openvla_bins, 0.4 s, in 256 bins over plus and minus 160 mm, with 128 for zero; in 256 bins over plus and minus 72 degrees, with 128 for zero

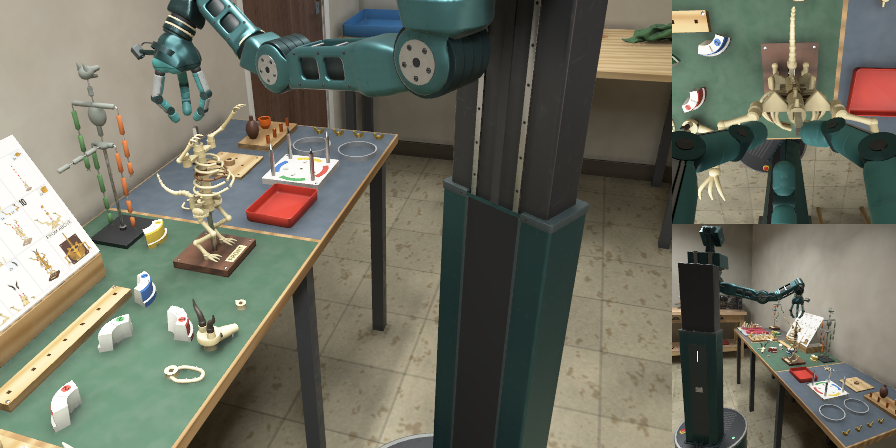R -306 -228 1329, 5 87 50, 78 -34 52, 31, tips 0 -24 152, 20 12 152, -21 12 152. Base. Camera 1592, -4 -87 -50

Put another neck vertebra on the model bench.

134 123 135 128 127 127 54 128 128 128 128 128 128 128 128 128 128 128 128
